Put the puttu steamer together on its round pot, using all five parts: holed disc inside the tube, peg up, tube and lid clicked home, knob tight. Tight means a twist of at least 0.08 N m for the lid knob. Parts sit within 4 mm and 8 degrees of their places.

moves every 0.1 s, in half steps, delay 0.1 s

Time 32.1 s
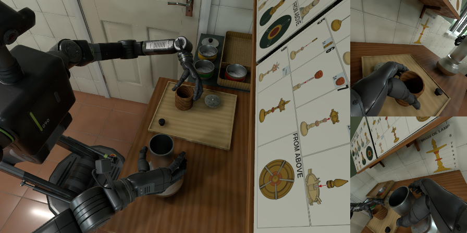C553 R495634318518540590598499481096t515491623i521602625m503602626r488599622l472595607e395635242 L514672411458557429414500550087t515504624i521402626m504402626r488403622l472401605e444668484

R480460415t501504501i500499500m500497499e463494488 Lt499496501i499504501m500502500r499500500l500503501
R481460417 Lt499485502i499508501m500501500r500497500
R484468437 Lt500470502i499516501m499500500
R489480459m500499500 Lt501475502m500505500
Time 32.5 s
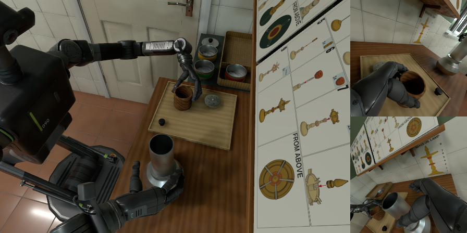C553 R491627303518540590598499480095t515492624i521602625m504602625r487602621l472601604e388635240 L514672410458557429414500550079t515500626i521406626m505407626r487409622l473408608e443669483

R495490482 Lt501478500i500516501m500509500r500501500l500498499
hold
R498498501
Lr500501500
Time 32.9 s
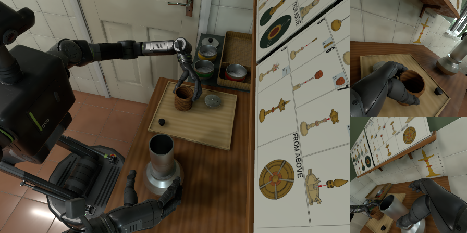C553 R490625298518540590598499481094t515492624i521602625m504601625r487602621l472601604e386635240 L514672410458557429414500550076t515497627i521405626m504406626r488408622l473411609e444669483

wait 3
R498498501
L499498503
hold
hold
